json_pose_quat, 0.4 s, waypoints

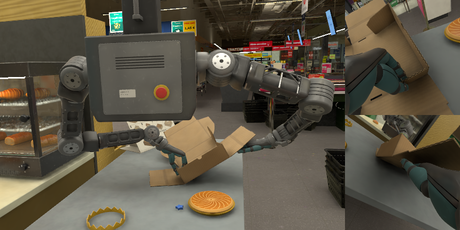R 343 -396 889, 7 33 -94, 22 91 34, 26, tips 55 104 74, 26 140 102, 3 149 106, -17 145 97. L 310 -79 857, -15 -13 -98, -18 98 -10, 1, tips 14 -37 125, 21 -53 124, 4 -55 126, -12 -53 121. Base. Camera -947 -169 1344, 98 9 -17, 8 -100 -4
{"right": {"position": [0.343, -0.396, 0.889], "rotation": [0.015, 0.114, 0.978, 0.172], "gripper": 0.026, "thumb": [0.055, 0.104, 0.074], "index": [0.026, 0.140, 0.102], "middle": [0.003, 0.149, 0.106], "ring": [-0.017, 0.145, 0.097]}, "left": {"position": [0.310, -0.079, 0.857], "rotation": [0.080, 0.087, -0.991, 0.059], "gripper": 0.001, "thumb": [0.014, -0.037, 0.125], "index": [0.021, -0.053, 0.124], "middle": [0.004, -0.055, 0.126], "ring": [-0.012, -0.053, 0.121]}, "base": [0.000, 0.000, 0.000]}

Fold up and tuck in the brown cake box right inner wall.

{"right": {"position": [0.337, -0.357, 0.865], "rotation": [0.016, 0.109, 0.981, 0.158], "gripper": 0.031, "thumb": [0.056, 0.104, 0.074], "index": [0.028, 0.145, 0.095], "middle": [0.007, 0.157, 0.098]}, "left": {"position": [0.309, -0.079, 0.854], "rotation": [0.080, 0.088, -0.992, 0.049], "gripper": 0.000, "thumb": [0.014, -0.059, 0.117], "index": [0.020, -0.048, 0.123], "middle": [0.005, -0.047, 0.123], "ring": [-0.012, -0.049, 0.119]}}
